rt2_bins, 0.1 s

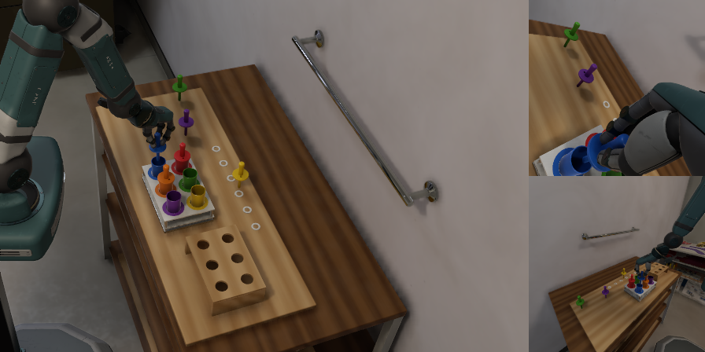R 357 308 983, 0 0 -100, 72 70 0, 6, tips 15 34 125, 24 53 126, 6 55 125. Base. Camera 388 -1052 2302, 13 68 -72, 99 -8 10

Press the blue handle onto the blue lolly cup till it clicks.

0 129 129 119 128 128 128 255 128 128 128 128 128 128 128 128 128 128 128 128
